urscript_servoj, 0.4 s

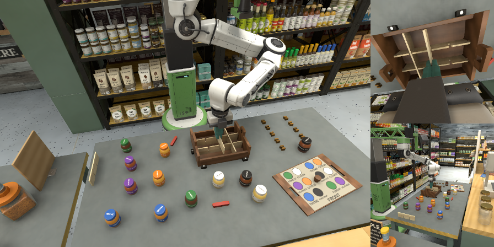R joints -76 73 107 124 -67 -87 -51, 630 59 78, 0 0 -100, 0 -100 0, 3. Torso joints 506. Base. Camera 1214 -148 689, -75 9 -66, 17 98 -7
servoj([-1.3317, 1.2688, 1.8601, 2.1661, -1.1613, -1.5118, -0.8893])
rq_move(247)
set_torso([0.506])
set_base([0.000, 0.000, 0.0000])

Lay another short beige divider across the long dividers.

servoj([-1.3360, 1.2395, 1.9086, 2.1318, -1.1113, -1.4774, -0.8723])
rq_move(255)
